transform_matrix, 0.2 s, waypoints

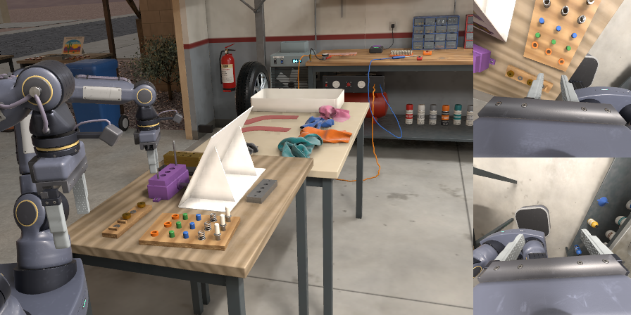R 319 -307 378, 0 0 -100, 0 -100 0, 110. L 346 371 223, 1 0 -100, 0 -100 0, 33. Base. Camera 583 -1039 723, 1 94 -33, 100 -3 -6
right matrix: 1.000 -0.001 0.002 0.319 -0.001 -1.000 0.001 -0.307 0.002 -0.001 -1.000 0.378; gripper: 0.110
left matrix: 1.000 -0.001 0.005 0.346 -0.001 -1.000 -0.002 0.371 0.005 0.002 -1.000 0.223; gripper: 0.033
base: 0.000 0.000 0.000

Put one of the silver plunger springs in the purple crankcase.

right matrix: 1.000 -0.001 -0.002 0.321 -0.001 -1.000 0.001 -0.307 -0.002 -0.001 -1.000 0.378
left matrix: 1.000 0.000 0.003 0.348 0.000 -1.000 -0.001 0.371 0.003 0.001 -1.000 0.223
base: 0.050 -0.008 -0.001
